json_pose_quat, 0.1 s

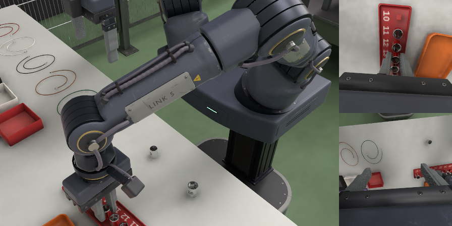R 443 -43 233, 0 0 -100, 0 100 0, 110. L 594 172 31, 0 0 -100, 100 8 0, 17. Camera 757 546 626, -49 -56 -67, -75 66 -1
{"right": {"position": [0.443, -0.043, 0.233], "rotation": [0.001, 0.000, -1.000, 0.001], "gripper": 0.110}, "left": {"position": [0.594, 0.172, 0.031], "rotation": [0.000, -0.679, -0.734, 0.001], "gripper": 0.017}}

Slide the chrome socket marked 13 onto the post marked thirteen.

{"right": {"rotation": [0.000, 0.000, -1.000, 0.000]}, "left": {"position": [0.594, 0.172, 0.027], "rotation": [0.000, -0.679, -0.735, 0.001], "gripper": 0.000}}
